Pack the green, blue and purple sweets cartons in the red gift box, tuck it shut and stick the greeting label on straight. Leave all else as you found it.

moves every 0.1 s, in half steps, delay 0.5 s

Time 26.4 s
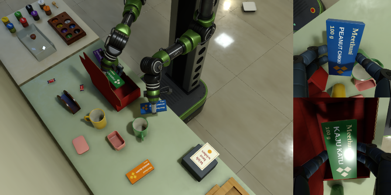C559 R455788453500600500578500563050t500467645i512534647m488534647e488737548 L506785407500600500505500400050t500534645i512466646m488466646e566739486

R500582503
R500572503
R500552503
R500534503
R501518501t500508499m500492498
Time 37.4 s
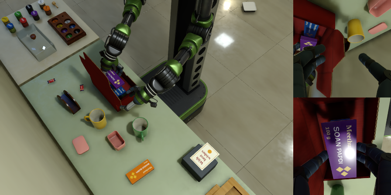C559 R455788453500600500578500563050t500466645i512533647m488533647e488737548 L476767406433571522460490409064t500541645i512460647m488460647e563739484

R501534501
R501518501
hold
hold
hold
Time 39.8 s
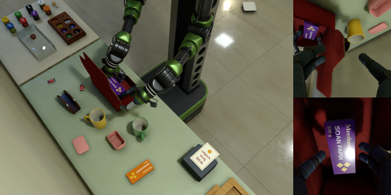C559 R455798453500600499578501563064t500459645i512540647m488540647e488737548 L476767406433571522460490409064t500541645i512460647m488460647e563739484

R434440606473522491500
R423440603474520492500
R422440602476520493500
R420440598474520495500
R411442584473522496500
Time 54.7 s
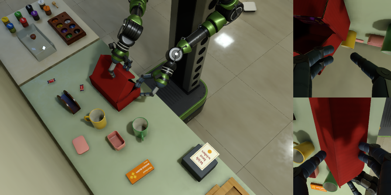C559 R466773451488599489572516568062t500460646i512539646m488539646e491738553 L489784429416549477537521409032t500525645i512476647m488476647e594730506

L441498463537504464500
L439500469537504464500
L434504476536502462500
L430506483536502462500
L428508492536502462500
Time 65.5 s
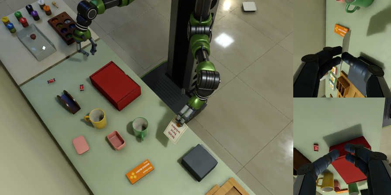C559 R423781489515597481588495547010t500486645i512513646m488513647e491739567 L531769381442563448547578542000t500507644i512493646m488493646e562739487

L406502595
L409502595496500504500
L410502597497502506500
L413504599497502506500
L414504601497502506500
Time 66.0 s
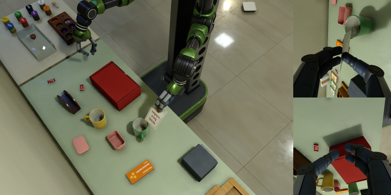C559 R422781489515597481588495547010t500486645i512513646m488513647e491739566 L510769400442561446545579541000t500507644i512493645m488493646e570737499

L416506602
L416506602496500504500
L414506601
L416506602497502506500
L416506602499502504500m500505498
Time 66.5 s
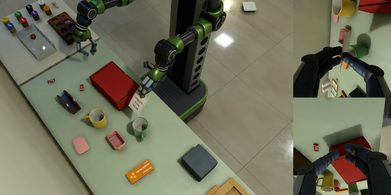C559 R422781489515597481588495547010t500486645i512513646m488513647e491739566 L491769419441558445543581539000t500507644i512493645m488493646e582735498

L416504602497502506500t500496499
L417504601
L428504589
L442502572500502503500
L466502545t500495498i500505498
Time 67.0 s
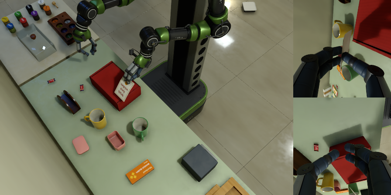C559 R422781489515597481588495547010t500486645i512513646m488513647e491739566 L474771440439555443541583537000t500507644i512493645m488493646e583736487

L484500523499502501500
hold
hold
hold
hold
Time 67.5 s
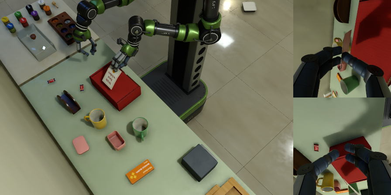C559 R422781489515597481588495547010t500486645i512513646m488513647e491739566 L459772456438553443539585536000t500507644i512493645m488493646e573738481

hold
L503500500
L504500498
hold
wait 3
R512500479499496501500 L503512500500498500500
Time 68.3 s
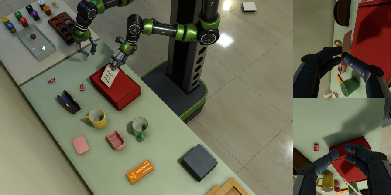C559 R422781489515597481588495547010t500486645i512513646m488513647e491739566 L459772457437553443539585536000t500507644i512493645m488493646e572738481

R525502454497494500500 L503526500
R539504427494488500500 L506540500
R548506410493486499500 L507546501
R554508400493484499500 L511548505
R556508396491484497500 L514544508
R556506393491484497500 L516540512
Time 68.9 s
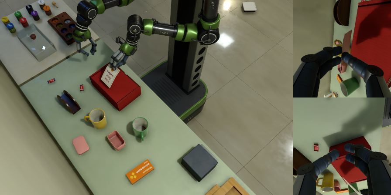C559 R423781487515597481588496548010t500486645i512513646m488513647e491739566 L459773457438553443539585536000t500507644i512493645m488493646e573738481

R554506394490484499500 L516538515
R556506396490484499500 L517538517
R554508397491484497500 L516538515
R552520408491486497500 L516532512
R544534426494488497500 L512526511
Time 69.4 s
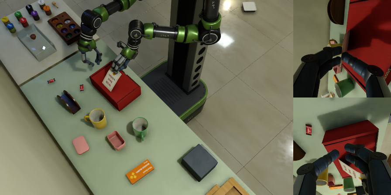C559 R433783468518596478583497556010t500486645i512513646m488513647e487738559 L461782458438553442539585536000t500507644i512493645m488493646e575738481

R532546455496492499500
R519546480
R508540497
R503530503 L501500501
R500520503 L501500501
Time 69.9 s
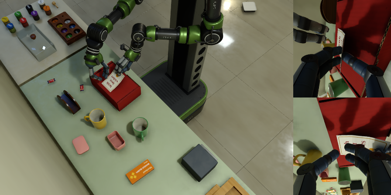C559 R444785447522594475576499565010t500486645i512513646m488513647e483737549 L464790460438553442539585536000t500507644i512493645m488493646e577738480

R500514503
hold
Ri500500501
hold
Ri500501502
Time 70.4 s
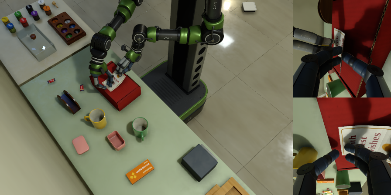C559 R447794443523594475574500567010t500486645i512513646m488513647e483736547 L464791461438553442539585536000t500507644i512493645m488493646e577738480

hold
hold
Ri500501503 Lt500498499i500502499m500503499
L503498503t500499500i500501500m500501500
Lt500502500i500498500m500498500
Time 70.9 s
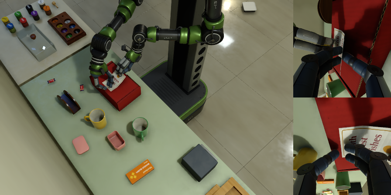C559 R447794443523594475574500567010t500486645i512513645m488513647e483736547 L464791461438553442539585536000t500507644i512493645m488493646e577738480

L504498504t500503500i500497500m500497500
L504498504t500504500i500495500m500496500
Lt500508500i500492500m500491500
L504498504t500509500i500492501
L506498506t500509500m500493500
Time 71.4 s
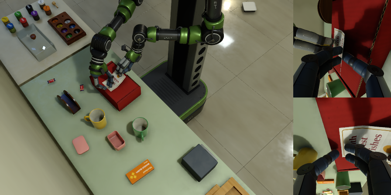C559 R447794443523594475574500567010t500486645i512513646m488513647e483736547 L464791461438553442539585536000t500508645i512493646m488493646e577738480

Lt500506500
L507498507
L507498507t500501499i500499500
L507498507
L507498507t500499499
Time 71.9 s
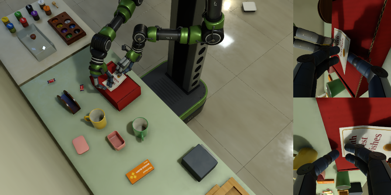C559 R447794443523594475574500567010t500486645i512513647m488513647e483736547 L464791461438553442539585536016t500518646i512485646m488485646e578738480

L509498508
Lt500498499
L509498508t500497499
R501498501500500500500 L500500500
Lt500497499
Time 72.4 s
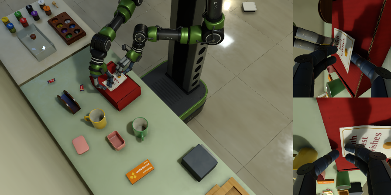C559 R447794443523594475574499567010t500486645i512513647m488513647e483736547 L465791462438553442539585536023t500523646i512483646m488482646e578738480

hold
hold
Ri500501500 L501498501t500499500
hold
R501504501 Lt500499501
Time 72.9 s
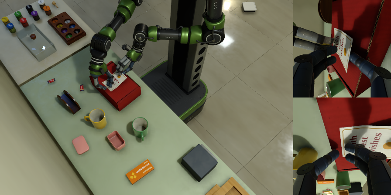C559 R447793443523594475574499567010t500486645i512513647m488513647e483736547 L465791462438553442539585536021t500520645i512483646m488482646e578738480

R503512500499500501500i500501500 Lt500500501
R503514500i500501500
R503514500
R503514500
Ri500501501
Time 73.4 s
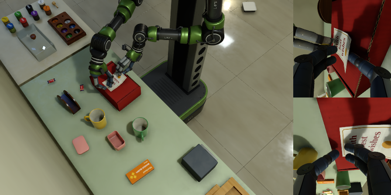C559 R447793443523594475574499567010t500486645i512513647m488513647e483736547 L465791462438553442539585536019t500518645i512483646m488482646e578738480

Lt500501500
hold
Ri500502502
Ri500502503
hold
